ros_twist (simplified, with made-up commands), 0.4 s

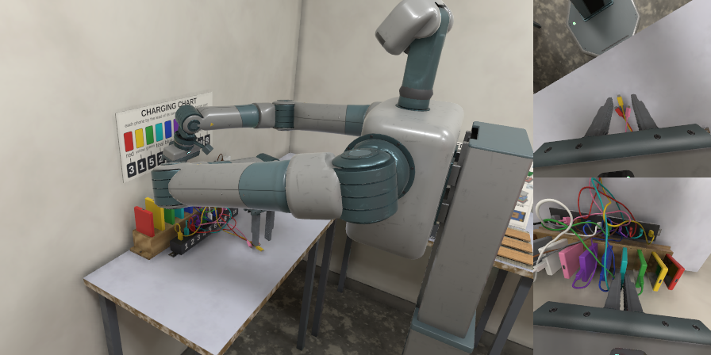R 753 -9 185, 29 0 -96, 0 100 1, 7. L 437 -75 57, 0 1 -100, 34 94 1, 42. Base. Camera -48 805 733, 44 -80 -41, -86 -50 6

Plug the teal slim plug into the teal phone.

right_twist: {linear: {x: -0.004, y: 0.001, z: 0.014}, angular: {x: 0.00, y: 0.00, z: 0.00}}
right_gripper: {position: 0.018}
left_twist: {linear: {x: -0.009, y: -0.015, z: -0.043}, angular: {x: -0.02, y: 0.01, z: 0.24}}
left_gripper: {position: 0.021}
cmd_vel: {linear: {x: 0.000, y: 0.000}, angular: {z: 0.000}}
